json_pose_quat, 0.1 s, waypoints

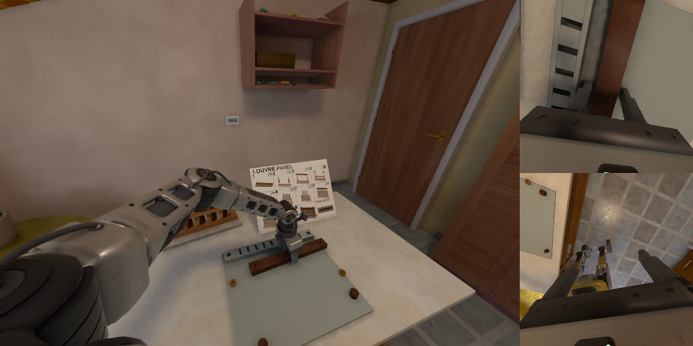R 320 -220 411, 0 0 -100, 0 -100 0, 110. L 549 262 27, 15 -8 -98, -49 -87 0, 51. Base. Head 39 25. Camera 112 58 584, 70 57 -42, 63 -78 0
{"right": {"position": [0.320, -0.220, 0.411], "rotation": [0.001, -1.000, 0.000, 0.000], "gripper": 0.110}, "left": {"position": [0.549, 0.262, 0.027], "rotation": [0.022, 0.964, -0.251, 0.085], "gripper": 0.051}, "base": [0.000, 0.000, 0.000], "head": [0.681, 0.435]}

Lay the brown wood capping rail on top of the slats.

{"right": {"position": [0.320, -0.219, 0.412]}, "left": {"gripper": 0.032}, "base": [0.000, 0.000, 0.001], "head": [0.677, 0.437]}
